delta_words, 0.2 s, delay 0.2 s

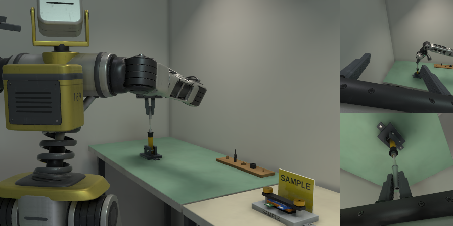R -86 183 1544, 0 92 39, -100 0 0, 12. L -563 -160 1286, 66 8 75, 69 34 -64, 110. Base. Camera 1188, 0 12 99, 100 0 0

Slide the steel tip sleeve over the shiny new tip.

R down 33 tipaway 0 close 11 L right 0 B500500500
